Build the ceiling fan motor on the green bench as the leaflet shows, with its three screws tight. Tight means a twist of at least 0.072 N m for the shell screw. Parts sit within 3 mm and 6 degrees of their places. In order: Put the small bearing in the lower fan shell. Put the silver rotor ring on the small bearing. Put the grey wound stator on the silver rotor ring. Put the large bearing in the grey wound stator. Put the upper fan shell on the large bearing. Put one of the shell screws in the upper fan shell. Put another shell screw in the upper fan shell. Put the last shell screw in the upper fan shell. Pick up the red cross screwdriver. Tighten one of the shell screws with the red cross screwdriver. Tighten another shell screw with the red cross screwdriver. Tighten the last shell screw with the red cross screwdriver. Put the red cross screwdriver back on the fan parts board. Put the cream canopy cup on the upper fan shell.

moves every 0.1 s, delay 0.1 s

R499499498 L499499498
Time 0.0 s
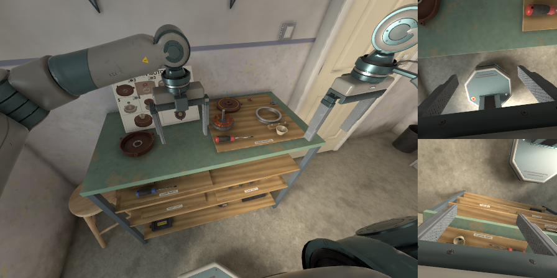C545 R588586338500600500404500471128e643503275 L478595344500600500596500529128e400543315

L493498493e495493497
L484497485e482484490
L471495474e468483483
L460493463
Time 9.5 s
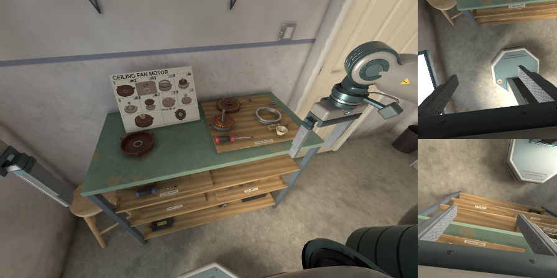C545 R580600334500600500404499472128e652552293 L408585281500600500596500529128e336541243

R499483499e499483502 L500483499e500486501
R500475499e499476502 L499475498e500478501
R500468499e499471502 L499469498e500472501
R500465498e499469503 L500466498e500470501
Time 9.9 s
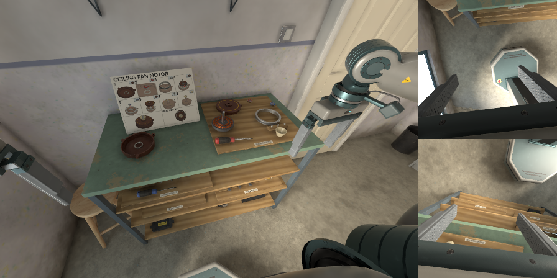C545 R580599334500600500404499472128e652552293 L408584281500600500596500529128e336540243

R500465499e499469503 L500466499e501469501
R500470499e499471502 L500470499e500472501
R500472499e499472502 L500472499e500473501
R500472499e499472502 L500472499e500473501
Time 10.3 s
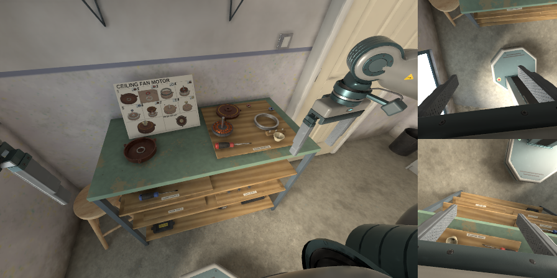C545 R580598334500600500404499472128e652551293 L408583281500600500596500529128e336540243

R500472499e499472502 L500472499e500473500
R500473498e499473502 L500473498e500475500
R500474498e499475502 L500475498e500476500
R500476499e499476502 L500477499e499477500
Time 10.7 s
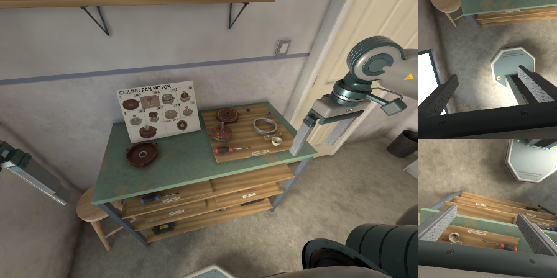C545 R580598334500600500404500472128e652551293 L408582281500600500596500529128e336540243

R500475499e499475502 L499475499e500476501
R500476499e500473501 L499476499e499476500
R500480499e500474500 L500480498e499478500
R500487498 L500488498
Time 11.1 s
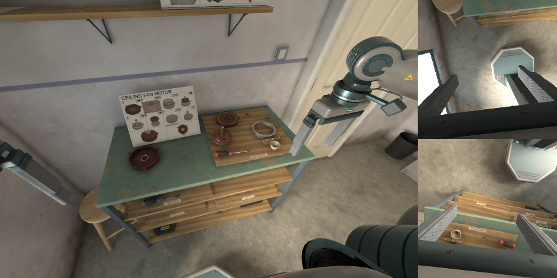C545 R580599334500600500404500472128e652551293 L408583281500600500596500529128e336539243

hold
hold
hold
hold
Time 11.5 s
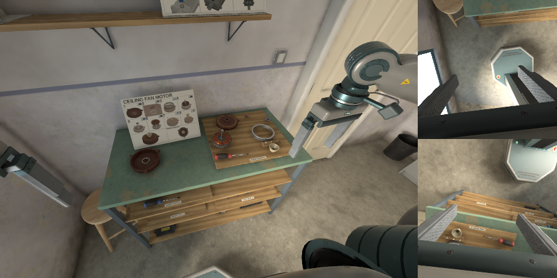C545 R580600334500600500404499472128e652552293 L408585281500600500596500529128e336541243

B504497506
B513491519
B525483536
R500501504 B536477550
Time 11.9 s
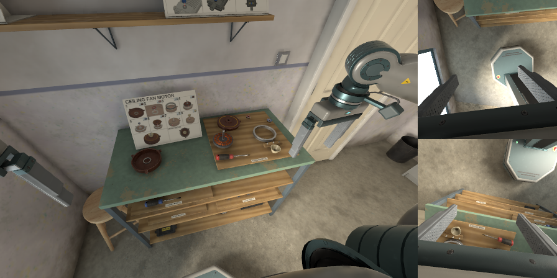C544 R580599335499600500404500472128e651552300 L408585282500600500596500529128e336541245

B545472561
B550469568
B552467572
B551468572
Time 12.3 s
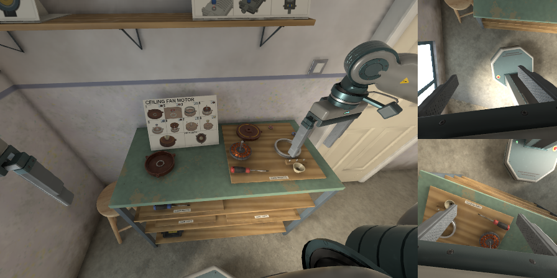C545 R580600335499600500404499472128e651552293 L408585282500600500596500529128e336541244

B548471567
B541475558
B532479545
B521486531
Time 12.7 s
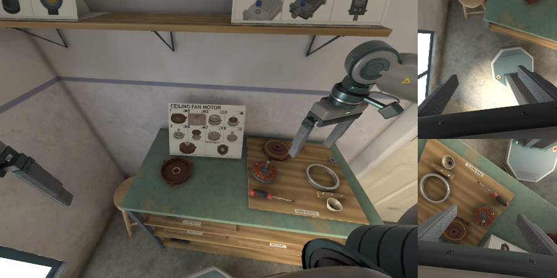C545 R580600334499600499404499472128e651552292 L408585281500600500596500529128e335541242

B509494514
hold
hold
hold
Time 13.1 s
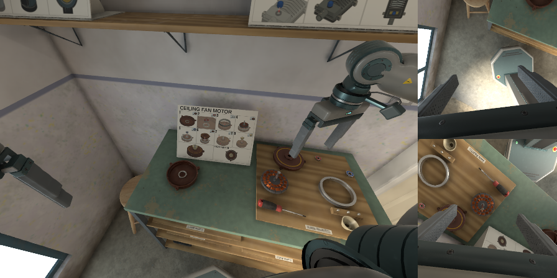C545 R580600333500600499404499472128e652552291 L408585280500600500596500529128e336541241

hold
hold
hold
hold
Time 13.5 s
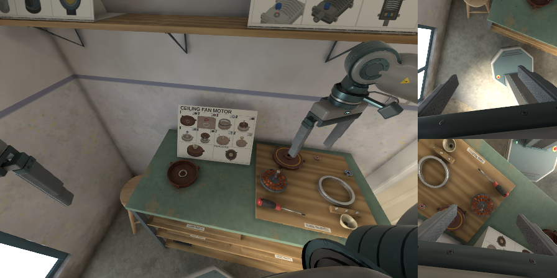C545 R580600334500600500404499472128e652552293 L408585281500600500596500529128e336541243

hold
hold
hold
hold
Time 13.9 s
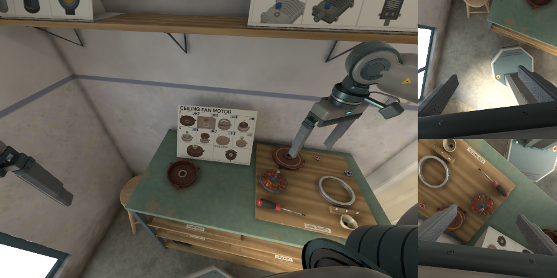C545 R580600334499600500404499472128e652552293 L408585281500600500596500529128e336541243

hold
R508507505500501500460
R517515511501503500460
R529526521501505500460
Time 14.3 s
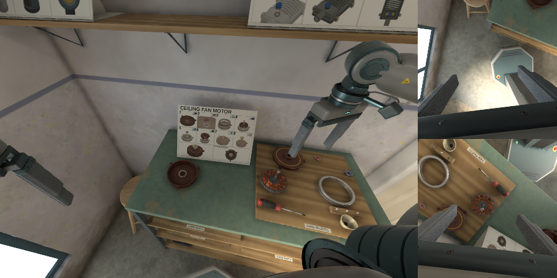C545 R581600334500600500404499472116e652552292 L408585281500600500596500529128e336541243

R538534528502507500467
R544540533502508500500
R546543535502509500500
R547544535502509500500
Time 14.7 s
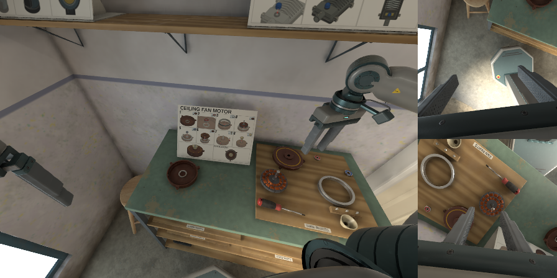C545 R591610343499600500402499478055e654555287 L408585281500600500596500529128e336541243

R548543536503509500500
R548543536503508499500
R548543536503508499500
R548544536503508499500
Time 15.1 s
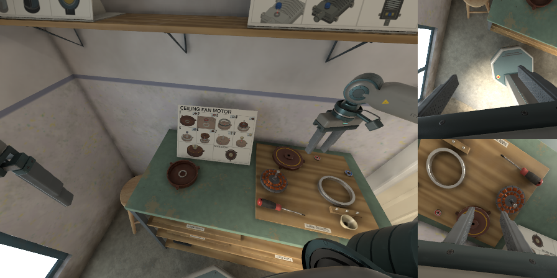C545 R607625355499600502401499488055e655557283 L408585281500600500596500529128e336541243

R548543536503509500500
R548543536503509499500
R548543536503509499500
R547544536503508499500
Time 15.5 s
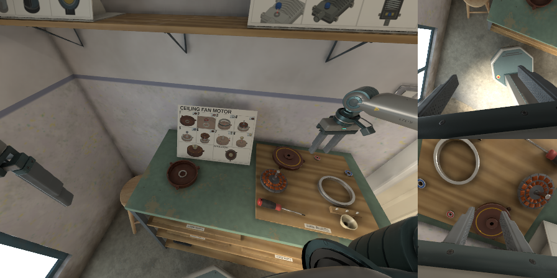C545 R622640367499600504400499498055e654558286 L408585281500600500596500529128e336541243

R547544536503508499500
R546544536503508499500e484506535 Le500502501
R545545536503507499500
R543545534503507499500
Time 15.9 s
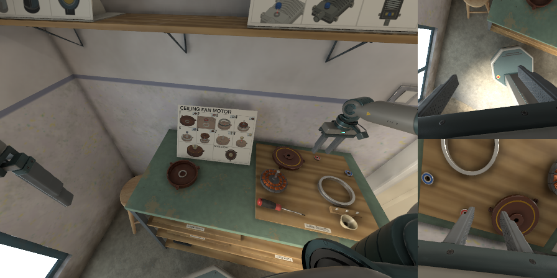C545 R638655378499600505400499507055e651559295 L408585281500600500596500529128e336541243

R539544531503508499500
R530540523502508498500
R519532515502508498500
R509520508502505499500
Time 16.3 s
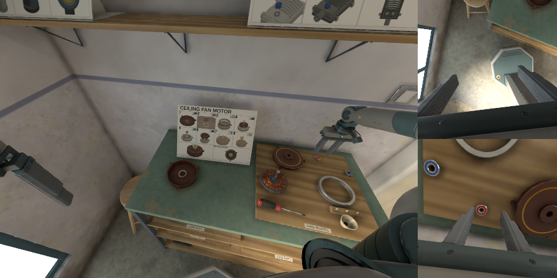C545 R651669388500600507401499515055e644564307 L408584281500600500596500529128e336541243

R503509503
hold
hold
hold
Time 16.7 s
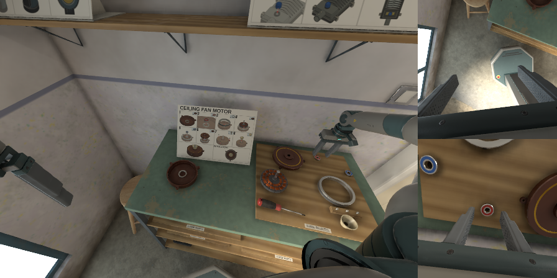C545 R654675390501600508402500520055e641566311 L408584281500600500596500529128e336541243

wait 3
R499498499
hold
hold
R499506499
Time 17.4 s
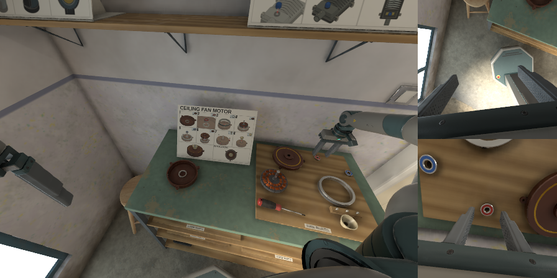C545 R654675390501600508402500520055e641567311 L408584281500600500596500529128e336541243

R499513499
R499518500e493516506
R500517500e494518504
R500512499e496515501
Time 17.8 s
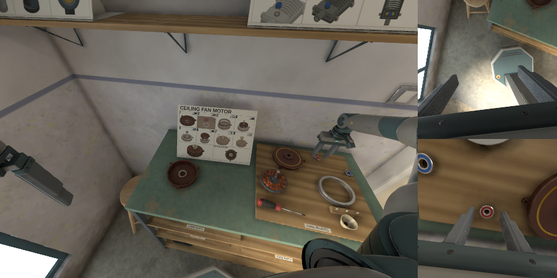C545 R654679391501600508402500519055e640569312 L408584281500600500596500529128e336541243

R500506498
hold
hold
hold
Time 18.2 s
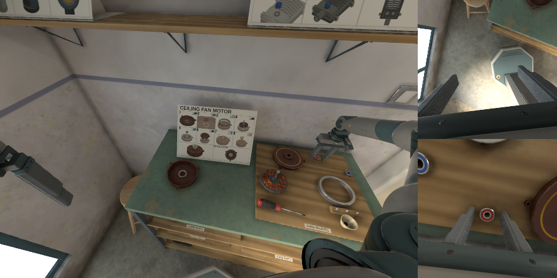C545 R654682391501600508402500519055e639572312 L408584281500600500596500529128e336541243

hold
R499498499500500499460
R499498499500500499460
R499498499500500500460
R500498499501500500490
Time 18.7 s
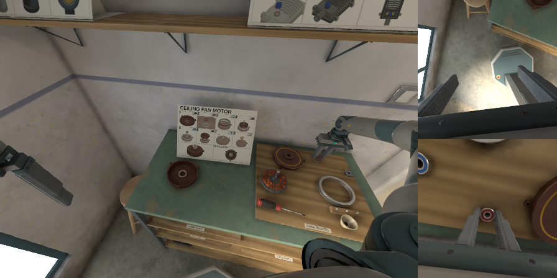C545 R654682391502600508402500520030e639572312 L408584281500600500596500529128e336541243

R498492498501501500490
R495482498500503500490
R483472495500505500500
R465469492500508500500
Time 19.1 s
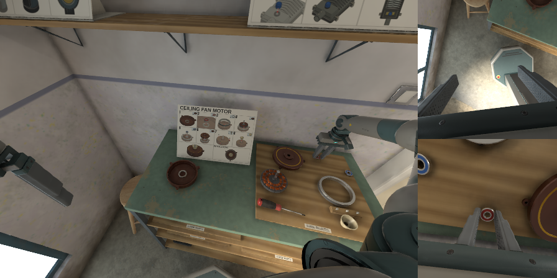C545 R653679391502600509402500521030e640571311 L408584281500600500596500529128e336541243

R449472488500510500500
R437479486500510500500
R431486485500509501500
R429493484500509501500
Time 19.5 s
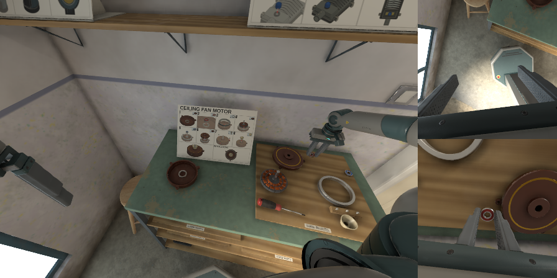C545 R637671387504600509405501531030e644566306 L408584281500600500596500529128e336541243

R428496484500509501500
R428497484500509501500
R428497484500509501500e488502518
R428498484499510500500e486502520
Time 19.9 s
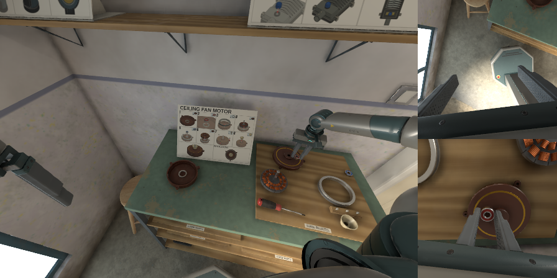C545 R614670383504600509409500541030e644565307 L408584281500600500596500529128e336541243

R428498485500510500500e481504526
R428498485500510500500e479507527
R428498486500510501500e476508529
R428498486500510501500e472508532
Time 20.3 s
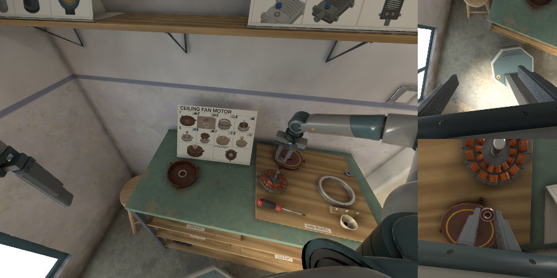C545 R587670378505600508415500552030e637567316 L408585281500600500596500529128e336541243

R428498487500510501500
R428498488500509500500
R428498489499509500500
R428499489500509501500
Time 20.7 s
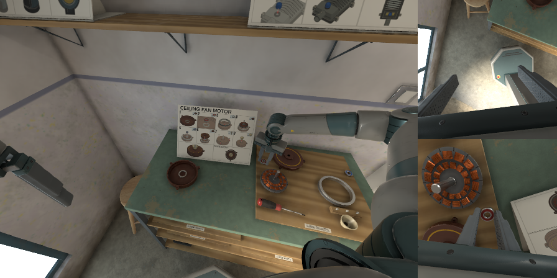C545 R567670375506600507420500560030e630569324 L408585281500600500596500529128e336541243

R428498490500509501500e453510536
R428498490500509501500
R427498491500509500500
R428498492500509500500
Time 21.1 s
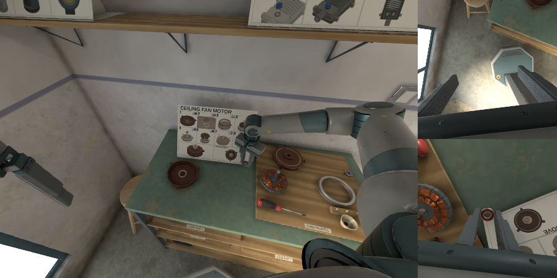C545 R543669372506600506427500568030e615573336 L408585281500600500596500529128e336541243

R427498492500509500500
R428498493500509501500
R428498493500509501500e435510524
R428499493501509501500
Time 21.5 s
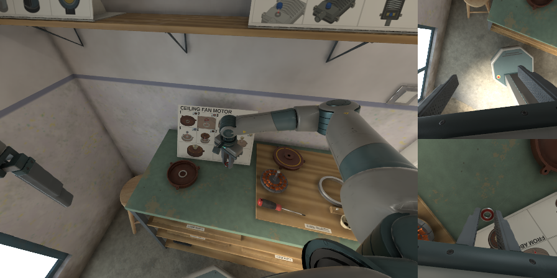C545 R520669370507600505434501576030e597577346 L408585281500600500596500529128e336541243

R428498494501509500500
R428498494501509500500
R428499494500509501500
R428500494500508501500
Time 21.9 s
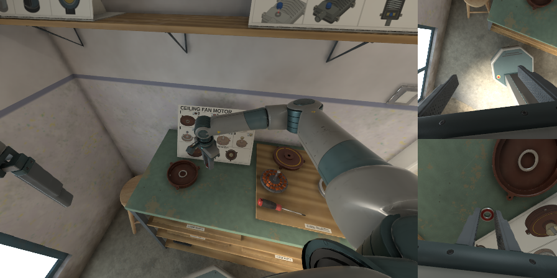C545 R496669369508600505443501582030e575580352 L408585281500600500596500529128e337541243

R430503494500508501500
R432506494501509500500
R443511494501509500500
R458514495501509501500
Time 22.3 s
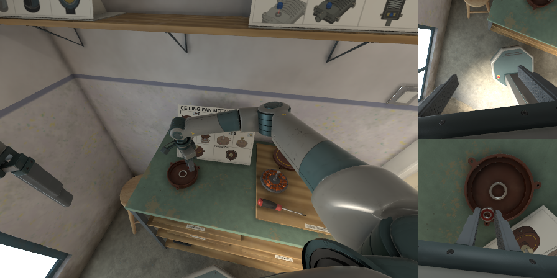C545 R473671367508600503451501587030e552583354 L408585281500600500596500529128e337541243

R476514497501507501500
R490509499
hold
hold
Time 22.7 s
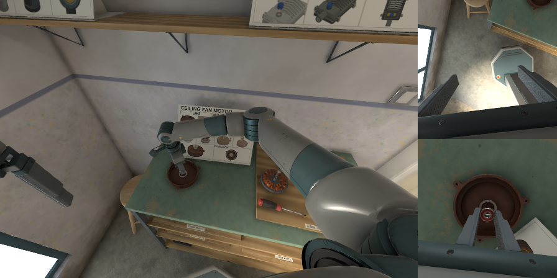C545 R464675366508600504458500591030e541587352 L408585281500600500596500529128e337541243

hold
hold
hold
R501499499
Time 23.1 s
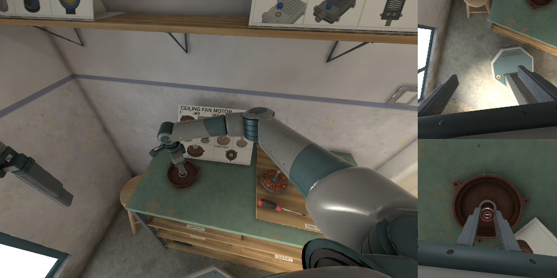C545 R464675366508600504458500591030e541587352 L408585281500600500596500529128e337541243

R502499499
R503499499
hold
hold
hold
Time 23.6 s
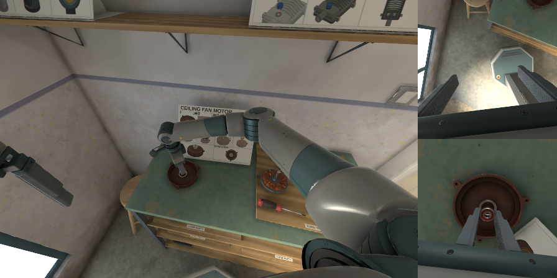C545 R464675366508600504458500591030e541587352 L408585281500600500596500529128e337541243

hold
R501501500
R501503500500501500500
R501505500
R501506499
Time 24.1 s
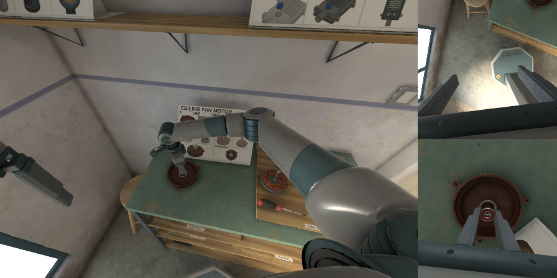C545 R464676367508600504459500591030e541588351 L408585281500600500596500529128e337541243

R501506499
R501506499
R501505499
R501505499
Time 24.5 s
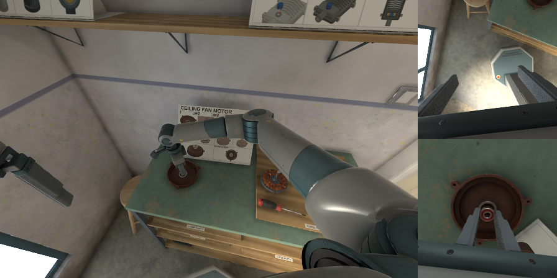C545 R464678367508600504459500591030e540589351 L408585281500600500596500529128e337541243

R501506499
R501506499
R501506499
R501505500
